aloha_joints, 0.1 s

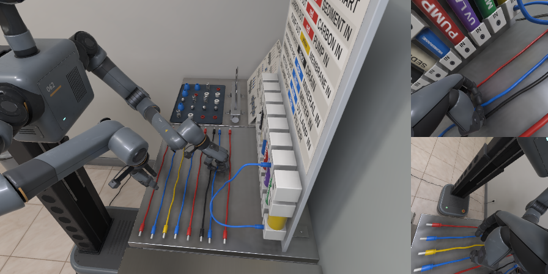R joints 41 87 -46 137 103 -68 -92, 419 -192 152, 43 3 -90, -73 60 -33, 30, tips 17 23 123, 26 70 125, 6 69 124, -15 70 121. L joints 31 12 -46 81 1 -69 54, 617 11 0, 0 1 -100, -100 2 0, 0, tips 17 -35 109, 24 -51 110, 6 -44 75, -13 -40 67. Torso joints 769. Base. Camera 666 -666 791, -10 74 -67, 99 11 -3
[0.536, 0.213, -0.809, 1.412, 0.019, -1.211, 0.947, 0.00, 0.017, -0.035, 0.109, 0.024, -0.051, 0.110, 0.006, -0.044, 0.075, -0.013, -0.040, 0.067, 0.716, 1.513, -0.799, 2.396, 1.790, -1.185, -1.611, 0.31, 0.017, 0.023, 0.123, 0.026, 0.070, 0.125, 0.006, 0.069, 0.124, -0.015, 0.070, 0.121, 0.769, 0.000, 0.000, 0.000]

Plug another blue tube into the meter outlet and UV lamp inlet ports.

[0.536, 0.213, -0.810, 1.408, 0.018, -1.207, 0.948, 0.00, 0.018, -0.040, 0.106, 0.024, -0.046, 0.107, 0.006, -0.044, 0.074, -0.013, -0.040, 0.066, 0.716, 1.511, -0.800, 2.394, 1.790, -1.186, -1.611, 0.31, 0.017, 0.023, 0.123, 0.026, 0.070, 0.125, 0.006, 0.070, 0.124, -0.015, 0.070, 0.121, 0.769, 0.000, 0.000, 0.000]
